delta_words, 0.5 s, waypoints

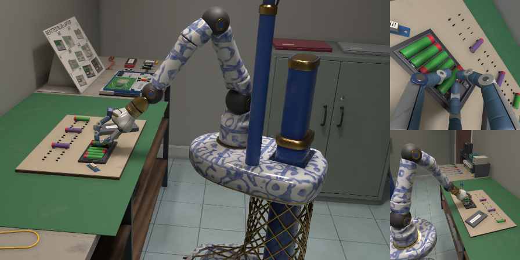R -303 664 1508, -72 69 -11, -29 -14 95, 14, tips 0 -17 146, 9 5 144, -15 9 147. Base. Camera 712, 2 37 93, 100 -5 0

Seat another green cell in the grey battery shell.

R down 3 tipaway 0 open 9t500495500i503502500m496501500 B500500500
